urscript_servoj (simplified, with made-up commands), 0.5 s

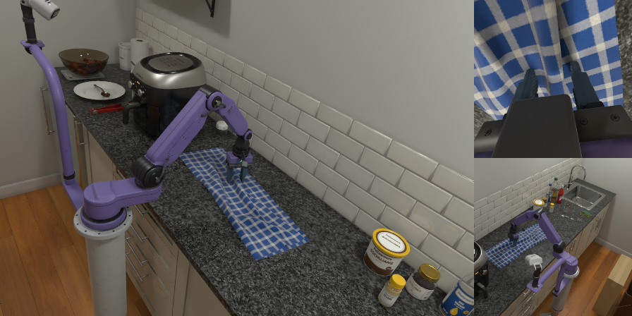R joints 10 -16 41 96 0 43 -64, 543 18 17, 0 0 -100, 94 -34 0, 49. Camera -245 -765 809, 60 60 -53, 77 -62 16
servoj([0.1749, -0.2750, 0.7187, 1.6749, -0.0021, 0.7509, -1.1205])
rq_move(123)

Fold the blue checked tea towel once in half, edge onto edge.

servoj([0.1750, -0.2751, 0.7172, 1.6753, -0.0020, 0.7520, -1.1207])
rq_move(232)
